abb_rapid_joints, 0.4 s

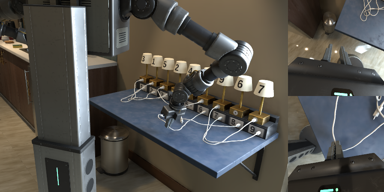R joints -3 67 -56 118 -19 -32 47, 259 -340 51, 25 28 -93, 74 -67 0, 3. L joints 30 73 -66 130 -29 -41 89, 411 332 199, 53 -22 -82, -39 -92 0, 25. Torso joints 923. Base. Camera -891 -546 604, 91 26 -33, 29 -96 3
T_ROB_R: MoveAbsJ [-2.9,67.4,-56.2,117.6,-19.2,-31.6,46.5], vmax, fine, tool0;
T_ROB_R: g_MoveTo 2.9;
T_ROB_L: MoveAbsJ [30.5,72.6,-66.2,130.1,-29.2,-41.1,88.7], vmax, fine, tool0;
T_ROB_L: g_MoveTo 24.8;
Set_torso [922.9];
Set_base [0.0,0.0,0.0];

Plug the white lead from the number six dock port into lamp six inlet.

T_ROB_R: MoveAbsJ [-2.3,64.0,-56.4,111.5,-18.7,-29.1,43.8], vmax, fine, tool0;
T_ROB_R: g_MoveTo 0.0;
T_ROB_L: MoveAbsJ [30.5,72.7,-66.2,130.1,-29.1,-41.0,88.6], vmax, fine, tool0;
Set_base [0.1,0.0,0.0];
